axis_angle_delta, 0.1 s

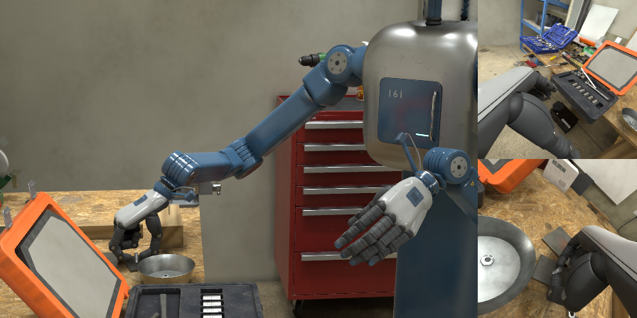R 725 -502 10, 5 -3 -100, 88 -47 6, 6, tips 24 47 154, 25 87 156, 9 62 100, -14 58 90, -31 56 81. L 569 61 183, 29 -69 -66, -92 -38 0, 136, tips 21 15 175, 30 -148 177, 6 -149 178, -18 -150 173, -40 -147 146. Camera 1780 755 698, -74 -63 -24, -65 76 0

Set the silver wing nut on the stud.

right position: 0.0 0.0 0.5; gripper: 0.6; thumb: 0.0 0.0 0.0; index: 0.0 0.0 0.0; middle: -0.1 0.0 0.3; ring: 0.0 0.0 0.3; little: 0.1 0.0 0.2
left position: 0.0 0.0 0.0; rotation: -0.61 -0.79 0.07 0.1
